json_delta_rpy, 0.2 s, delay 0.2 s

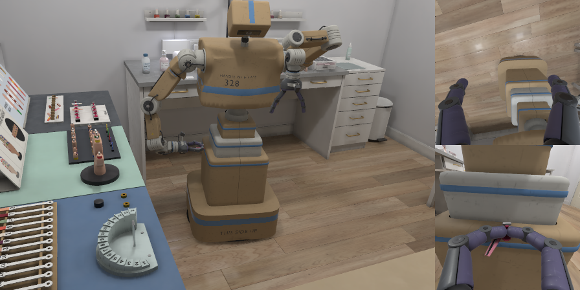R 19 -178 500, -7 100 -5, 100 7 0, 0, tips 0 -9 130, 0 6 131. L 385 136 846, 0 0 -100, 0 -100 0, 126, tips 0 75 146, 0 -74 147. Base. Camera 1880 -472 1412, -89 18 -43, 17 98 5

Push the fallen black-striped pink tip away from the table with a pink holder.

{"right": {"position": {"x": -1.9, "y": -1.1, "z": -0.5}}}
